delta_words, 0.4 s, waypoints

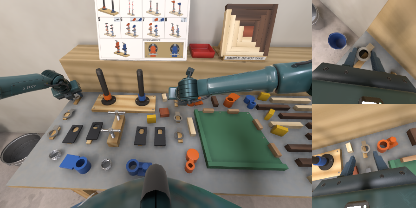R 108 400 464, 4 73 68, 100 1 -6, 54. L -441 469 548, -13 86 50, 88 -13 46, 41. Base. Head 0 44. Camera 488, 0 69 72, 100 0 0

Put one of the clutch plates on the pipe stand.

R right 0 L up 7 near 1 tipaway 0 close 6 B500500500
